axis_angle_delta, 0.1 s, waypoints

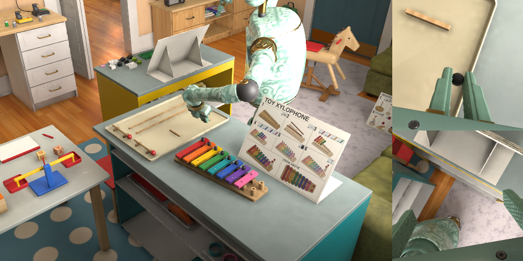R 327 -363 382, 41 -2 -91, -2 -100 1, 110. L 357 344 66, -26 -42 -87, -84 54 -1, 15. Base. Camera 258 2058 1127, 7 -83 -55, -100 -8 0

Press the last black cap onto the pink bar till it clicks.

right position: 0.0 0.0 0.2; rotation: 0.04 -0.89 -0.45 0.2
left position: -2.0 3.2 2.6; rotation: -0.03 0.08 1.00 6.3; gripper: 0.0
base: 0.0 0.0 0.0
